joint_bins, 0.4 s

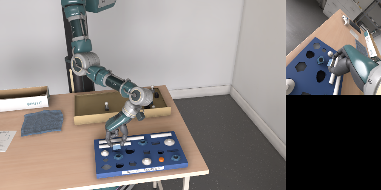R joints 19 16 3 66 -16 -107 127, 436 -400 800, 3 -3 -100, -75 -66 -1, 14, tips 15 27 124, 15 67 125, 6 45 63, -10 42 56, -22 42 51. Torso joints 841. Base. Camera 1059 -1209 1600, -46 74 -49, 85 52 0

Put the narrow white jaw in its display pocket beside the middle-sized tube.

164 134 132 67 144 123 96 0 128 128 128 128 128 128 128 128 128 128 128 128 128 128 128 128 128 128 128
